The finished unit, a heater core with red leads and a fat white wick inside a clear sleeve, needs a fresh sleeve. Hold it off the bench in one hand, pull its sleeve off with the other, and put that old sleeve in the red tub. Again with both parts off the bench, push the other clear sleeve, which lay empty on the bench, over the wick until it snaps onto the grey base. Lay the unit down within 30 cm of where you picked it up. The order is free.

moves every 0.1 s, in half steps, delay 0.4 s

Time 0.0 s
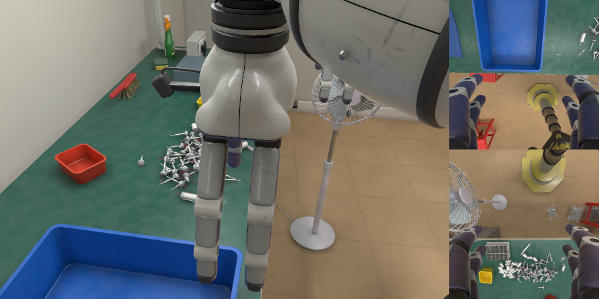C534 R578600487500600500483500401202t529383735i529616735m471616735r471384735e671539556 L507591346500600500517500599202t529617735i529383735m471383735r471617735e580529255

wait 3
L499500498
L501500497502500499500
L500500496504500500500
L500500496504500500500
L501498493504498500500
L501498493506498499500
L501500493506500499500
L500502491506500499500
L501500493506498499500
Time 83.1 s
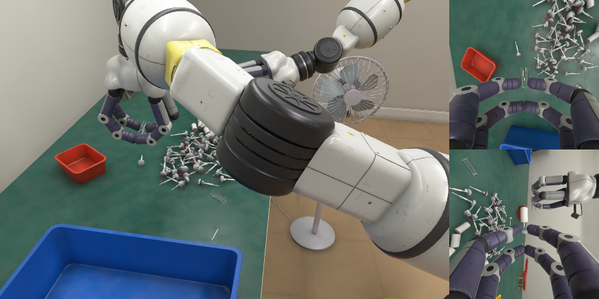C534 R499619489408534480466406499011t530482733i529518733m471510734r471492734e670533549 L441628450486599507598515489012t530519711i529481711m471490710r471510710e516562346

L397536506508498516500i498511494
L406538506508498516500i498511494
L419542504506498515500i498511494
L439546504503500514500i498511494
L459548503i498511494
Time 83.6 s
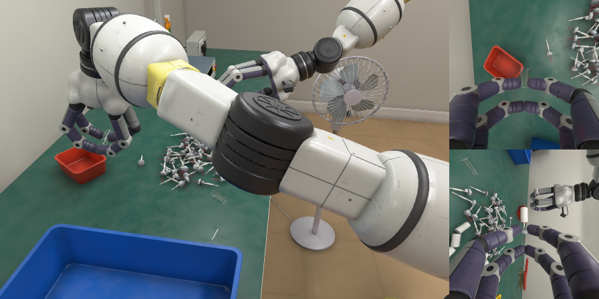C534 R499619489408534480465406499011t530482733i529518733m471510734r471492734e670533549 L413636451478597512597523489012t530519711i529481711m471490710r471510710e514572357

L477548503502498508500i498511494
L490544503i498511494
L497534504i498511494
L499522503i498511494
L500512500i498511494
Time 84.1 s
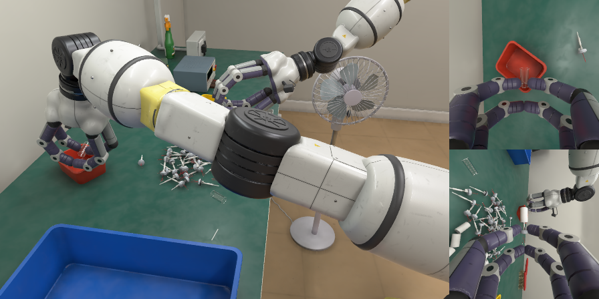C534 R499619489408534480466406499011t530482733i529518733m471510734r471492734e670533549 L397648452472595515595529490012t530519711i529481711m471490710r471510710e512582367

L500506500i498511494
Li498511494
Li498511494
Li498511494
Lt500496497i499506497m500505497r500495497
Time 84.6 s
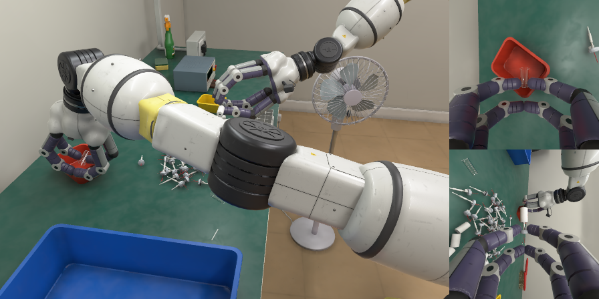C534 R499619489408534480466406499011t530482733i529518733m471510734r471492734e670534549 L396655452470594516595532491012t530519711i529481711m471490710r471510710e511585363

Lt500499500i500501500m500501500r500499500
Lt500502500i500498500m500498500r500502500
Lt500505500i500495500m500496500r500504500
Lt500511500i500489500m500486500r500514500
Lt500508499i500491500m500485500r500515500
Li500496500r500512500
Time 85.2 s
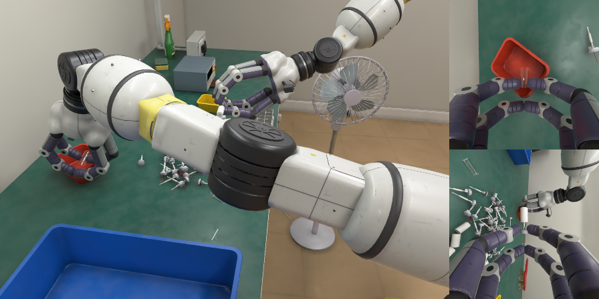C534 R499619489408534480466406499011t530482733i529518733m471510734r471492734e670534549 L396655453470594516595531491012t530519711i529481711m471489711r471511711e511585363

Lt499500500
hold
hold
hold
hold
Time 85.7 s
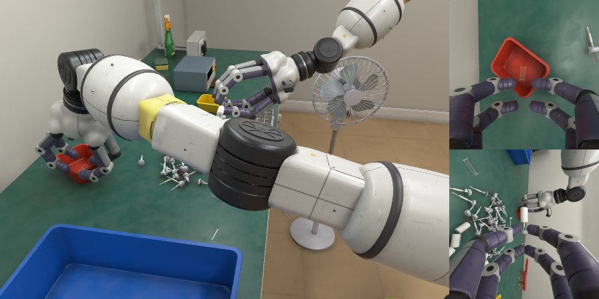C534 R499619489408534480466406499011t530482733i529518733m471510734r471492734e670534549 L396655453470594516595531491032t530529710i529472711m471473710r471526710e511585363

hold
hold
hold
hold
hold
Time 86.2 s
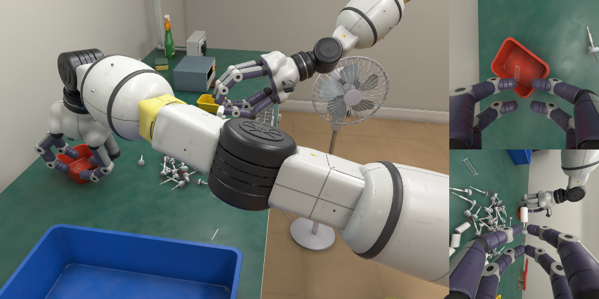C534 R499619489408534480466406499011t530482733i529518733m471510734r471492734e670534549 L396655453470594516595531491031t529528711i529472711m471473710r471527710e511585363

hold
hold
hold
hold
hold
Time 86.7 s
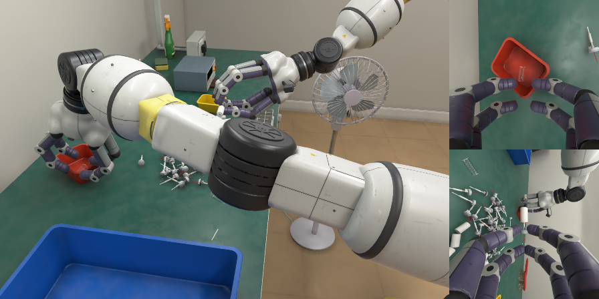C534 R499619489408534480466406499011t530482733i529518733m471510734r471492734e670534549 L396655453470594516595531491031t529528711i529472711m471473710r471527710e511585363

hold
hold
hold
L500490500
L502478499
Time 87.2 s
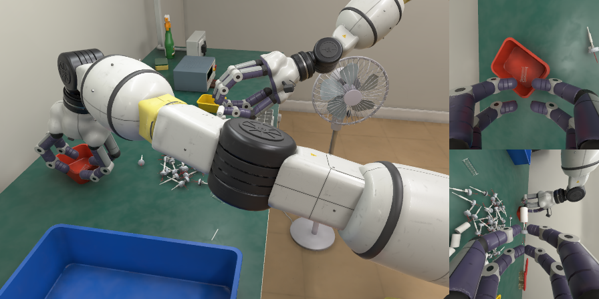C534 R499619489408534480466406499011t530482733i529518733m471510734r471492734e670534549 L396655453470594516595531491031t529528711i529472711m471473710r471527710e511585363

L504460500
L512448501499502498500
L530440502498502496500
L550440501496500493500
L572444499494500489500e510452481
L588450500493500486500
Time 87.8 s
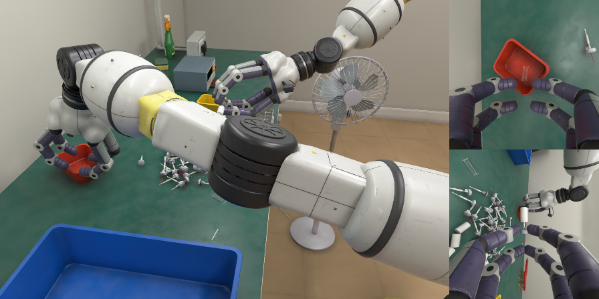C534 R499619489408534480466406499011t530482733i529518733m471510734r471492734e670534549 L396651452470594516594532491030t529528711i529472711m471473710r471527710e511584363

L599456500494500483500
L603460499493500481500
L606462499493502481500
L606460501492502480500
L606464501493502479500
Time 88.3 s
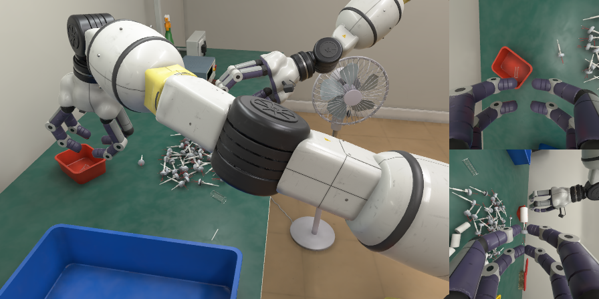C534 R499619489408534480466406499011t530482733i529518733m471510734r471492734e670534550 L411636453475596513596526490030t529528711i529472711m471473710r471527710e513573358

L608468500493500477500e511476499
L607472499491500478500e513476500
L609472502491502478500e513478503
L611476501492502480500
L610478499491500478500
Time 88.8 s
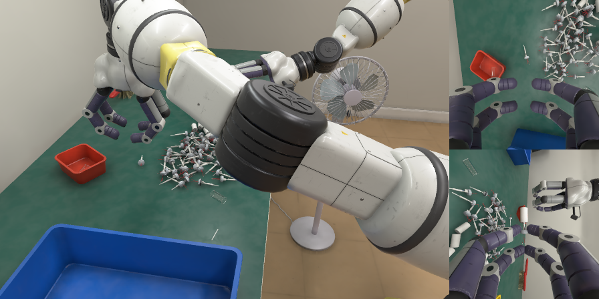C534 R499619490408534480466406499011t530482733i529518733m471510734r471492734e670534550 L442625453488599508598513488030t529528711i529472711m471473710r471527710e516563349

L611480501491500478500
L607482503491502478500
L601490504492502480500e506490508
L590496509493500481500
L568506519494500485500
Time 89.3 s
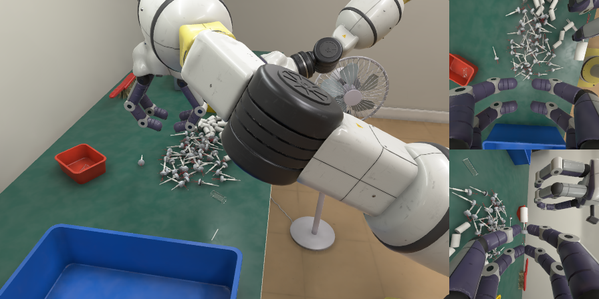C534 R499619489408534480466406499011t530482733i529518733m471510734r471492734e670534550 L468619452501600502599500488030t529528711i529472711m471473710r471527710e518558346

L547516525496500488500
L526522529
L514526531499500494500
L506524529
L502520521
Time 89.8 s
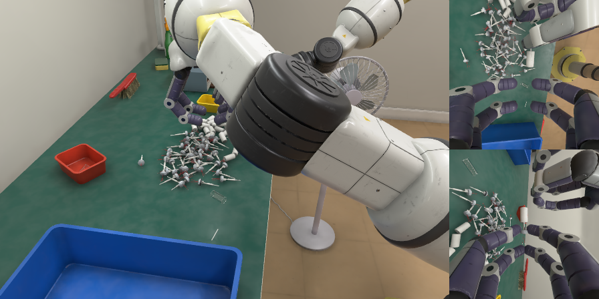C534 R499619489408534480466406499011t530482733i529518733m471510734r471492734e670534550 L493617454513599497598487487030t529528711i529472711m471473710r471527710e519555347

L502512512
L501506506
L499504503
hold
hold
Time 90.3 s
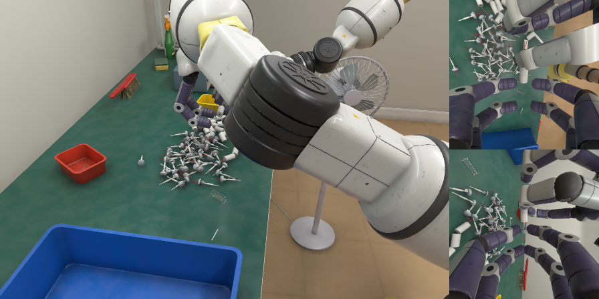C534 R499620489408534480465406499011t530482733i529518733m471510734r471492734e670534549 L497622461517598495598483487030t529528711i529472711m471473710r471527710e519558354

hold
L498498501t500493499i500505500m500505500r500495500
hold
L498500501i500505500m500505500r500495500
Lt500497500i500505500m500505500r500495500
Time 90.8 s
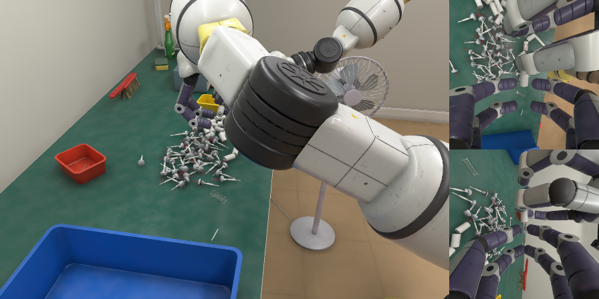C534 R499619489408534480466406499011t530482733i529518733m471510734r471492734e670534549 L497623462517599496598483487030t529528711i529472711m471473710r471527710e519559355

Li500505500m500505500r500495500
Lt500498500i500505500m500505500r500495500
Lt500502500i500500499m500505500r500495500
Li500499499m500505500r500495500
Lm500505500r500495500
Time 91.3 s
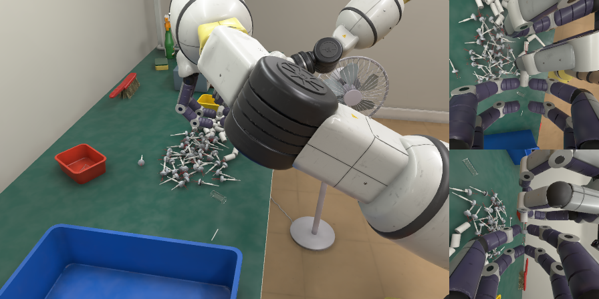C534 R499619489408534480466406499011t530482733i529518733m471510734r471492734e670534549 L497623462517599496598483487017t529521710i529479711m471479710r471521710e519559355

Lm500505500r500495500
Lm500505500r500495500
Lt500497499i500502499m500501499r500499499
Lt500496499i500504499m500502498r500498498
Lt500494500i500505500m500503500r500497500
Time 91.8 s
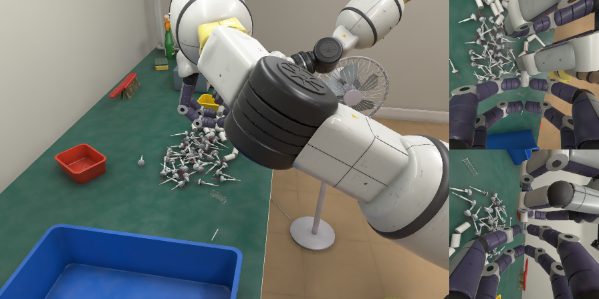C534 R499619489408534480466406499011t530482733i529518733m471510734r471492734e670534549 L497623462517599496598483487018t529523711i529479710m471487710r471513710e519559355

Lt500498500i500501500m500502500r500498500
Li500502499m500503499r500497499
Li500502498
L501500502501500506500
L501500506502500512500
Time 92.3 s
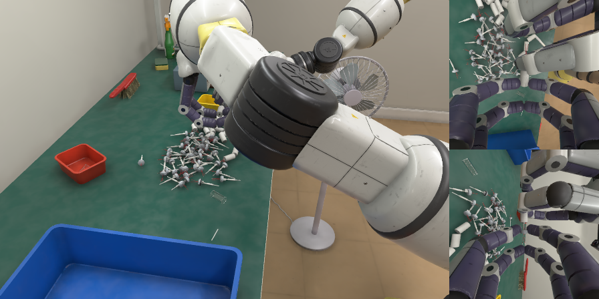C534 R499619489408534480466406499011t530482733i529518733m471510734r471492734e670534549 L497623462517599496598483487014t529520711i529480711m471489711r471511711e519559355

L504498507502500517500e511476486
L504498507502498517500
L504498507503498519500
L502498508505500518500
hold
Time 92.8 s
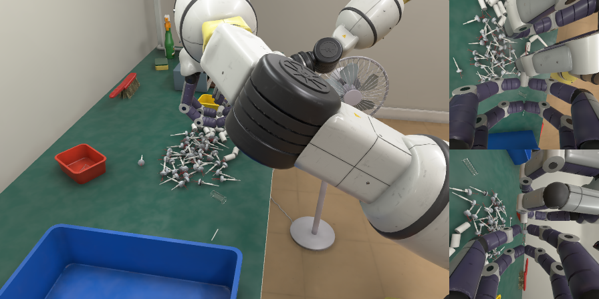C534 R499619489408534480466406499011t530482733i529518733m471510734r471492734e670534550 L497623463510599497599490487015t529520711i529480710m471489711r471511711e520556354

L501498502502500504500
hold
hold
Rt500518492i500475489m500472486r500528486
Rt500506498i500491497m500490496r500510496
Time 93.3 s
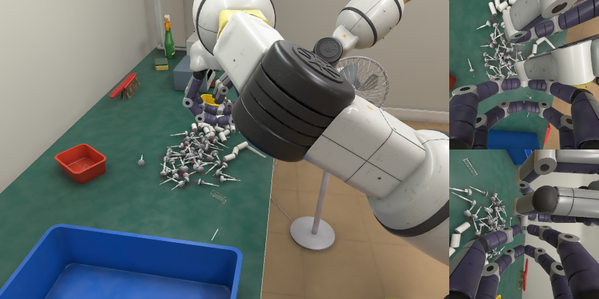C534 R499619489408534480466406499011t530482733i529518733m471510734r471492734e670534550 L497623465498600499599502488015t529520711i529480710m471489711r471511711e521553351

Rt500499500i500501500m500501500r500499500
Rt500497500i500503500m500503500r500497500
Rt500495500i500504500m500504500r500496500
Rt500491500i500508500m500513500r500485500
hold
Rt500499500i500503500m500510500
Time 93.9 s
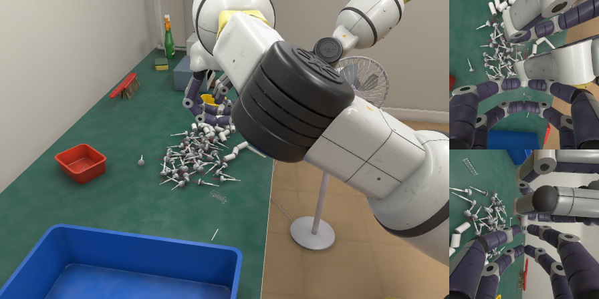C534 R499619489408534480466406499015t530480734i529520734m471512735r471490735e670534549 L497623465498600499599502488015t529520711i529480710m471489711r471511711e521553351

hold
Rt500503501i500499501
Rr500499500
hold
Ri500499500
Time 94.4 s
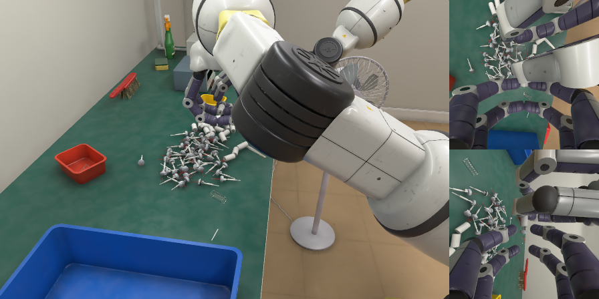C534 R499619489408534480466406499031t530471734i529528734m471525734r471475735e670534549 L497623465498600499599502488015t529520711i529480710m471489711r471511711e521553351

R502500504
R501500506
R503498510
R502498508
hold
R501500502
hold
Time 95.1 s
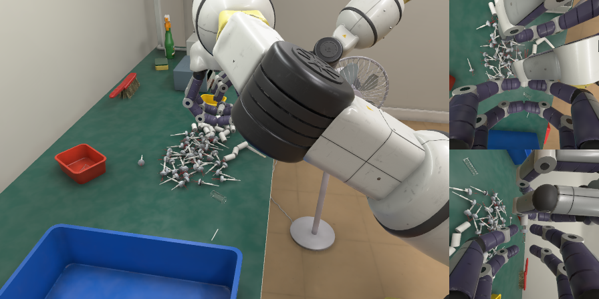C534 R499619490408534480466406499027t530474735i529526735m471526734r471474735e670534550 L497623465498600499599502488015t529520711i529480710m471489711r471511711e521553351

hold
Rt500506500i500494500m500495500r500505500
hold
R500502500t500506500i500494500r500505500
Rt500501500i500499500m500495500r500506500
Rr500505500
Rm500495500r500506500
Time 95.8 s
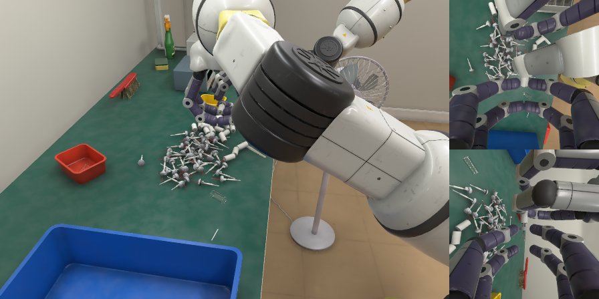C534 R499619491408534480466406499024t530476735i529525735m471525734r471474735e671534551 L497623465498600499599502488015t529520711i529480710m471489711r471511711e521553351

Ri500499499m500495500r500506500
Rm500495500r500506500
Rm500495500r500506499
Rm500495500
Rm500495500r500503500
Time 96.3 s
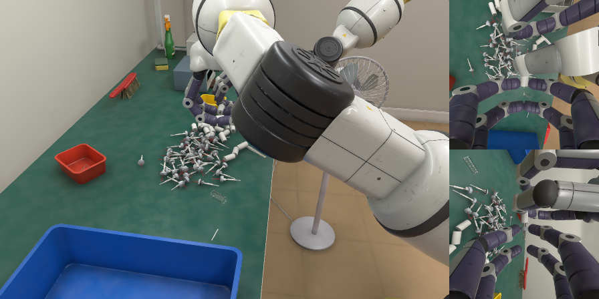C534 R499619491408534480466406499018t530479735i529523735m471517734r471484735e671534551 L497623465498600499599502488015t529520711i529480710m471489711r471511711e521553351

Rt500511496i500486495m500488495r500513495
Rt500520491i500473488m500475487r500526487
Rt500527487i500463482m500465480r500536479
Rt500525488
Ri500463483
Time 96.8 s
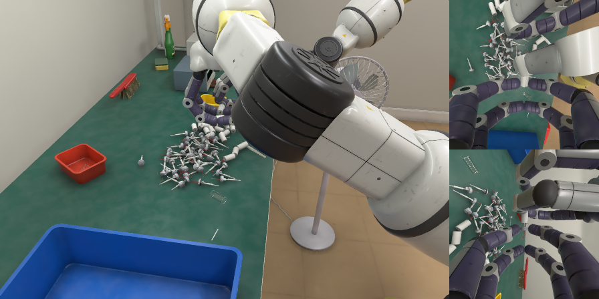C534 R499619491408534480466406499018t530479735i529523735m471512735r471489735e671534551 L497623465498600499599502488015t529520711i529480710m471489711r471511711e521553351

Lt500498498
hold
hold
hold
hold
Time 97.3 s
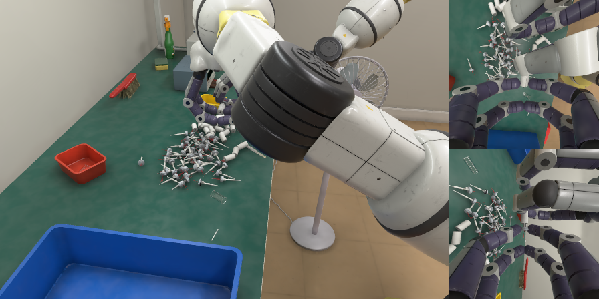C534 R499619491408534480466406499012t530482734i529520734m471510734r471491734e671534551 L497623465498600499599502488015t529520711i529480710m471489711r471511711e521553351

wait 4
L499500503
L500500504
L500500504
R500500500 L500500504499500503500
L502500504501498506500
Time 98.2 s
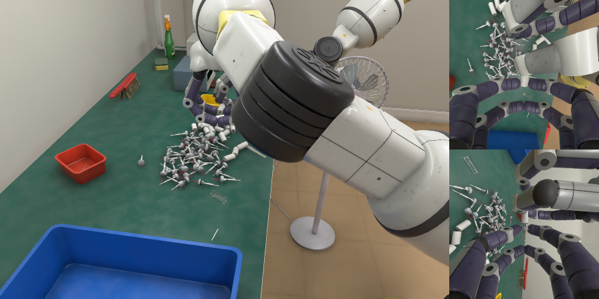C534 R499619491408534480466406499012t530482734i529520734m471510734r471491734e671534551 L497623465498600499599502488015t529520710i529480710m471489711r471511711e521553351

L502500504499500503500
L500498504499500494500
L498500505499500489500
L500502504501500497500
L500500504500500504500
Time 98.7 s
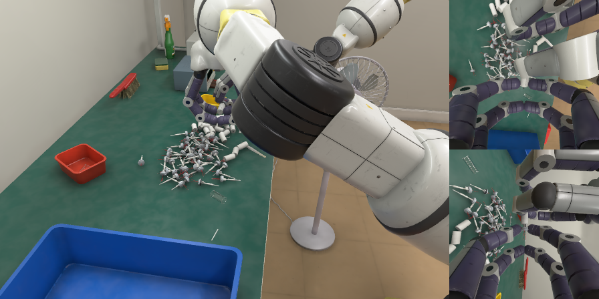C534 R499619491408534480466406499012t530482734i529520734m471510734r471491734e671534551 L497623466496600499599504488015t529520710i529480710m471489711r471511711e522552352

hold
L500500504
hold
hold
hold
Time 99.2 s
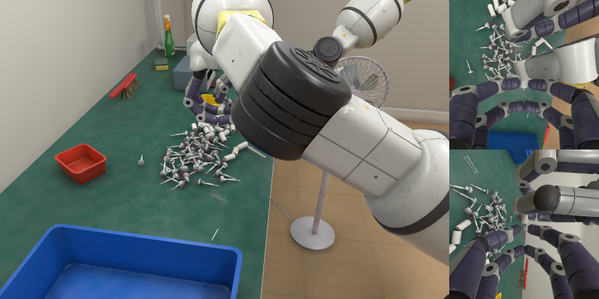C534 R499619491408534480466406499012t530482734i529520734m471510734r471491734e671534551 L497623467499600499599501488015t529520710i529480710m471489711r471511711e521553353

L500500500502500504500
L503498501502498508500
L504498500502498512500
L504498503501500515500
L501500502503500514500e510480488
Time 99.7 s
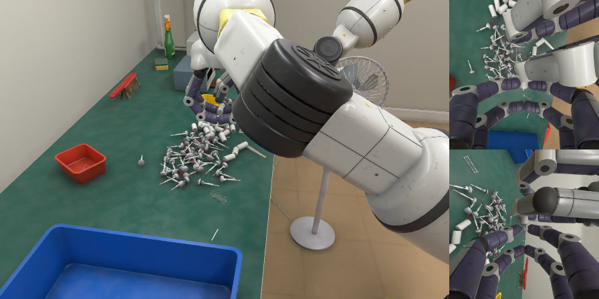C534 R499619491408534480466406499012t530482734i529520734m471510734r471491734e671534551 L497623467498600498599502488015t529520710i529480710m471489711r471511711e522553354

L501500502503500514500
L501498502502500512500
L501500502501500511500
L501500502502500504500
L500498500500500491500
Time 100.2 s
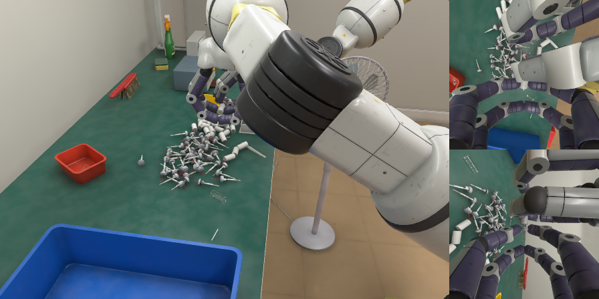C534 R499620491408534480466406499012t530482734i529520734m471510734r471491734e671534551 L497623467486599500598514489015t529520710i529480710m471489711r471511711e523550351

L498500501497500481500
L496502502495500478500
L498502501495502478500
L498500501497502477500
L498500501497500477500
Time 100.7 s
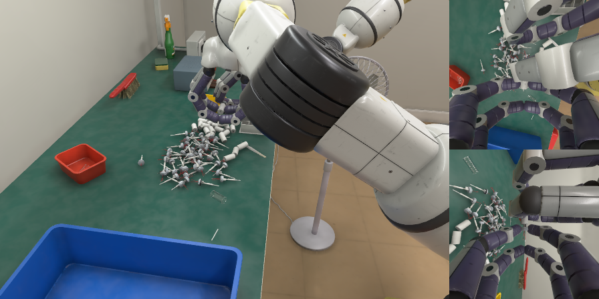C534 R499619491408534480466406499012t530482734i529520734m471510734r471491734e671534551 L497622467484599501598516489014t529520710i529480710m471489711r471511711e524548349

L499502503497500481500
L499502503496500484500
L499500503495500487500
L499500503496502488500
L499502503499502489500
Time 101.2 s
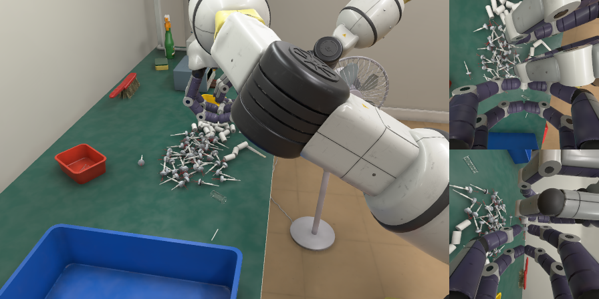C534 R499619491408534480465406499012t530482734i529520734m471510734r471491734e671534551 L497622467505600498599495488014t529520710i529480710m471489711r471511711e521554355

L500502500498500492500t500498500i500503499m500503498r500496498
hold
hold
hold
hold
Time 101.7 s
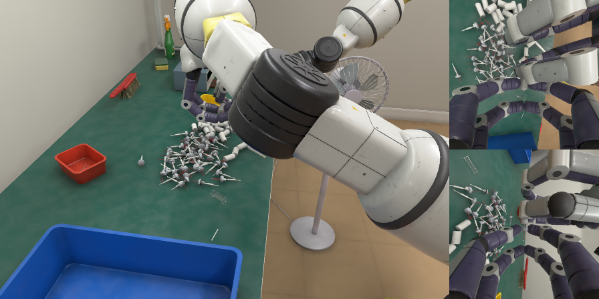C534 R499619491408534480465406499012t530482734i529520734m471510734r471491734e671534551 L498622468516599496598484487014t529520710i529480710m471489711r471511711e520558360

hold
L499500498
L501500497501500506500
L501502497504500521500e508472471
L504500498505498531500
L505498497506498533500
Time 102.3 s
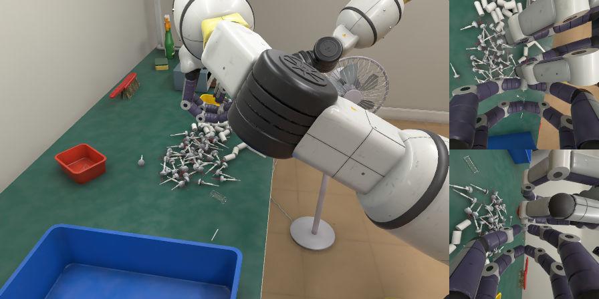C534 R499619491408534480466406498012t530482734i529520734m471510734r471491734e671534551 L498622468517599496598483487013t529519710i529480710m471489710r471511711e520558361

L501500497505498531500
L501502497504498529500
L502500499505498522500
L502498499503500510500
hold
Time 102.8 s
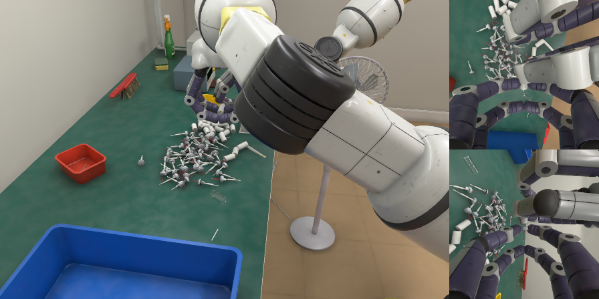C534 R499619491408534480466406498012t530482734i529520734m471510734r471491734e671534551 L497622468495600499599505488013t529519710i529480710m471489710r471511711e522552354

L498502501
hold
hold
Lt500499500m500503499r500498499
Li500501500m500501500r500499500
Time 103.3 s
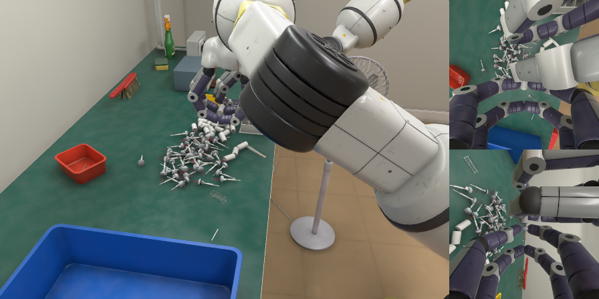C534 R499619491408534480466406498012t530482734i529520734m471510734r471491734e671534551 L497622467482598501598518489013t529519710i529480710m471489710r471511711e524548349

Lt500501500i500499500m500499500r500501500
Lt500503500i500497500m500497500r500503500
Lt500506500i500495500m500495500r500505500
Lt500509500i500490500m500487500r500514500
Lt500505500i500494500
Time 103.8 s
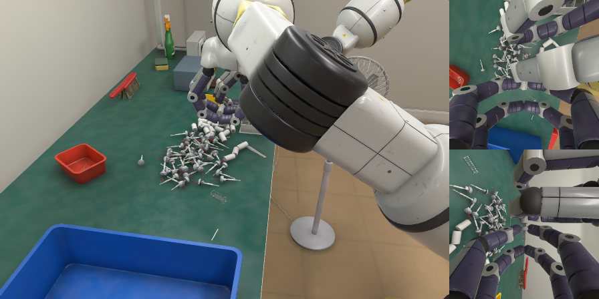C534 R499619491408534480466406498012t530482734i529520734m471510734r471491734e671534551 L497622467483598501598517489014t529520711i529480710m471488711r471511711e524548350

Lt500501500i500499501
Lt500498500
Li500502500
hold
L499500498499500498500
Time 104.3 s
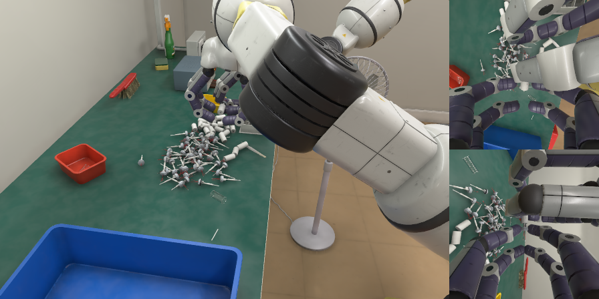C534 R499619491408534480466406499012t530482734i529520734m471510734r471491734e671534551 L497623467483598501598517489031t529528711i529472710m471476711r471524711e524548350

L498500496499500494500
L498502492498500488500
L496502488497500481500
L495502487498502479500
L497502490497502481500
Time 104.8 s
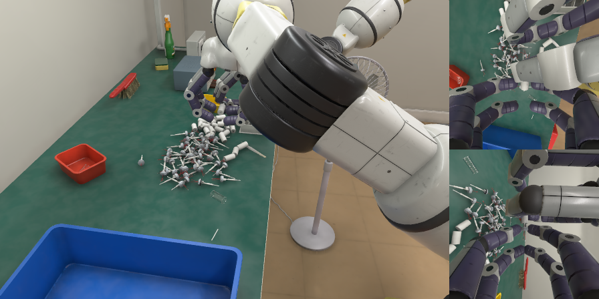C534 R499619491408534480466406499012t530482734i529520734m471510734r471491734e671534551 L497622467483599500598517489027t529526711i529474710m471475711r471526711e524548350

L499502494498500488500
hold
hold
hold
L501500502t500495500i500505500m500506500r500494500
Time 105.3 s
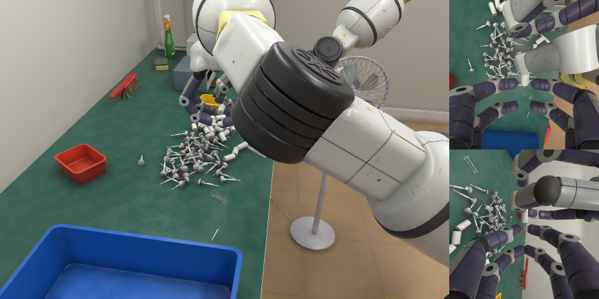C534 R499619491408534480465406499012t530482734i529520734m471510734r471491734e671534551 L497623464499600499599501488027t529526711i529474710m471475711r471526711e521553350

L499500503
Li500505500e505492504
Lt500497500i500505500m500506499r500494499
Lt500497500i500505500m500506500r500494500
Lt500502500i500499500
